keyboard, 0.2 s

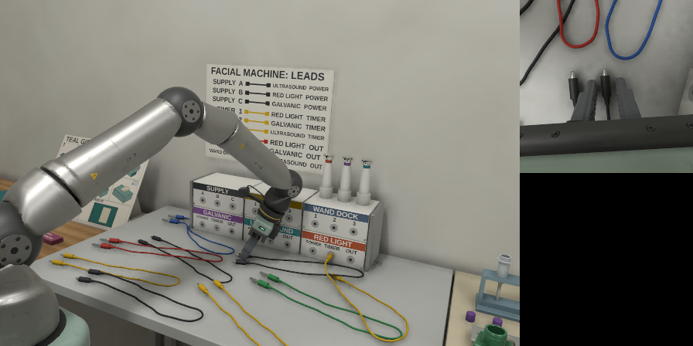R -16 493 1069, -45 89 6, 14 0 99, 23. Base. Camera 509, 1 25 97, 100 -4 0

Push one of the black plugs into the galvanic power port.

> x23
